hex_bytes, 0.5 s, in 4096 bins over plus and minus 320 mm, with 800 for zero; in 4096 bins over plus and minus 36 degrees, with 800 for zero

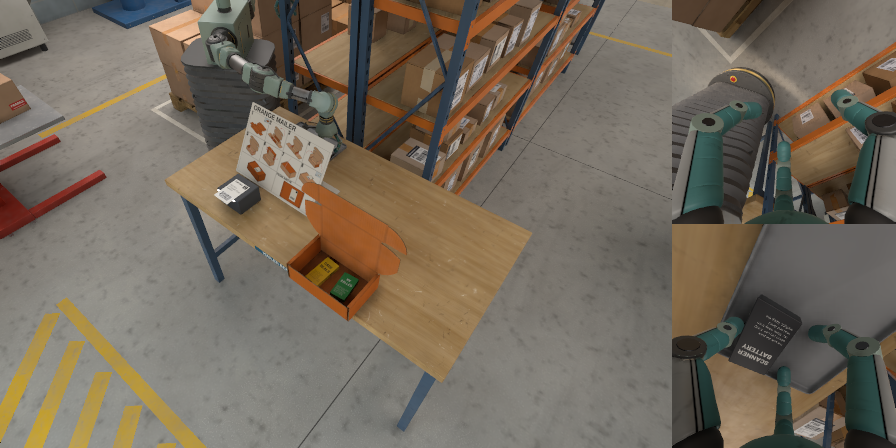R -28 1133 1393, 0 100 0, 57 0 82, 75, tips 0 -58 147, 34 20 146, -34 20 147. L -277 974 2390, 1 100 0, 72 0 69, 77, tips 0 66 146, 32 -18 146, -32 -19 146. Base. Camera 1952, 1 76 64, 100 -1 0

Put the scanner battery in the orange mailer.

8008008008008008008E18008108027D17E580582E7E3800800800800800800800750800800800800800800800800800800800800
